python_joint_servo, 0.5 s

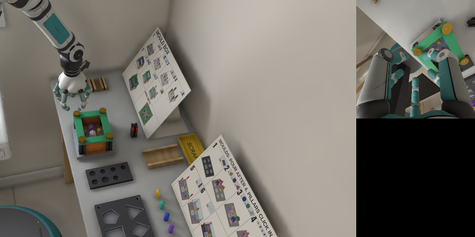R joints -28 21 130 0 29 127, 408 185 174, 0 0 -100, -15 -99 0, 60, tips 0 -38 146, 36 -12 146, 23 31 146, -23 30 146, -36 -12 146. Torso joints 780. Base. Camera 204 -952 1335, 36 60 -72, 92 -36 15
arm.servo_j([-0.487, 0.369, 2.270, -0.004, 0.500, 2.216])
arm.gripper.move(0.060)
arm.move_thumb(0.000, -0.038, 0.146)
arm.move_index(0.036, -0.012, 0.146)
arm.move_middle(0.023, 0.031, 0.146)
arm.move_ring(-0.023, 0.030, 0.146)
arm.move_little(-0.036, -0.012, 0.146)
torso.move(0.780)
base.move(0.000, 0.000, 0.000)

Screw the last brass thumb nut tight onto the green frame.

arm.servo_j([-0.486, 0.210, 2.315, -0.003, 0.619, 1.484])
arm.move_ring(-0.022, 0.030, 0.146)
